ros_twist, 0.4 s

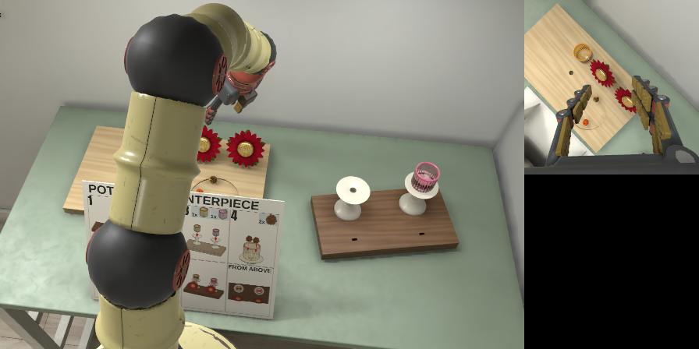R 684 -25 235, 29 30 -91, 71 -70 0, 70. Base. Camera -149 -169 1135, 59 3 -81, 8 -100 2

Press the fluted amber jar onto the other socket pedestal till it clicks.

twist: {linear: {x: 0.034, y: 0.200, z: -0.120}, angular: {x: 0.00, y: -0.02, z: 0.47}}
gripper: {position: 0.070}
cmd_vel: {linear: {x: 0.000, y: 0.000}, angular: {z: 0.000}}
